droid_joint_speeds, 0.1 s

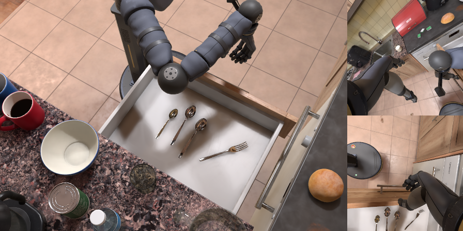R joints 80 44 -72 112 88 -104 15, 421 -190 1050, -38 -48 -79, 49 62 -61, 35, tips 15 21 124, 21 73 126, 4 70 125, -12 72 122, -28 74 109. L joints 131 10 -82 92 -85 98 -97, 438 -53 1332, 0 0 -100, -100 0 0, 96, tips 15 12 123, 21 -106 124, 4 -106 125, -13 -107 122, -28 -104 102. Torso joints 736. Camera 563 -901 2063, -20 37 -91, 91 42 -3

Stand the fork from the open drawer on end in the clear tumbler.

[0.00, 0.00, 0.00, 0.00, 0.00, 0.00, 0.00, 0.40, -0.001, -0.105, -0.016, -0.030, 0.119, -0.025, 0.000, -0.051, -0.165, 0.010, -0.127, -0.194, 0.030, -0.150, -0.120, 0.00, 0.00, 0.00, 0.00, 0.00, 0.00, 0.00, 0.00, 0.000, 0.000, 0.000, 0.000, 0.000, 0.000, 0.000, 0.000, 0.000, 0.000, 0.000, 0.000, 0.000, 0.000, 0.000, 0.000]
